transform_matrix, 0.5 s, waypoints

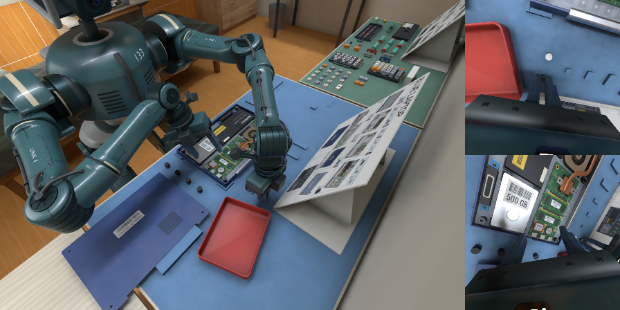R 371 39 74, 30 24 -92, 72 58 38, 66. L 571 49 22, 0 0 -100, 0 100 0, 10. Base. Camera 741 -256 594, -44 48 -76, 76 64 -3
right matrix: -0.625 0.722 0.297 0.371 0.781 0.578 0.238 0.039 0.000 0.381 -0.925 0.074; gripper: 0.066
left matrix: -1.000 -0.001 -0.003 0.571 -0.001 1.000 -0.005 0.049 0.003 -0.005 -1.000 0.022; gripper: 0.010
base: 0.000 0.000 0.000

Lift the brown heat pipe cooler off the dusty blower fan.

right matrix: -0.626 0.721 0.297 0.372 0.780 0.579 0.239 0.039 0.000 0.382 -0.924 0.075
left matrix: -1.000 -0.001 -0.003 0.571 -0.001 1.000 -0.008 0.049 0.003 -0.008 -1.000 0.019; gripper: 0.026
